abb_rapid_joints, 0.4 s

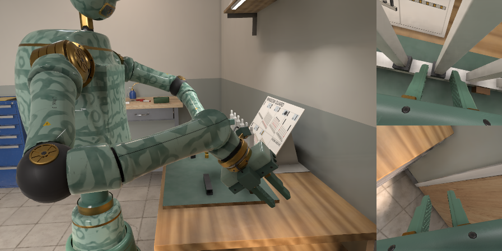R joints 19 58 -20 110 -160 71 121, 525 -389 168, 68 1 -73, 70 -32 64, 28. L joints 75 23 -108 92 46 -74 117, 551 93 69, 65 0 -76, 0 -100 0, 37. Torso joints 415. Base. Camera 319 -891 455, 4 97 -23, 100 -5 -3
T_ROB_R: MoveAbsJ [19.2,58.2,-20.4,109.9,-160.4,70.6,121.0], vmax, fine, tool0;
T_ROB_R: g_MoveTo 28.0;
T_ROB_L: MoveAbsJ [74.9,23.1,-107.6,91.7,45.8,-74.3,116.7], vmax, fine, tool0;
T_ROB_L: g_MoveTo 37.0;
Set_torso [415.2];
Set_base [0.0,0.0,0.0];

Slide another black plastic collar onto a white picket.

T_ROB_R: MoveAbsJ [19.3,58.1,-20.4,109.9,-160.4,70.6,120.9], vmax, fine, tool0;
T_ROB_L: MoveAbsJ [78.8,37.6,-107.5,111.6,48.8,-83.4,121.3], vmax, fine, tool0;
Set_base [0.0,-0.1,0.0];
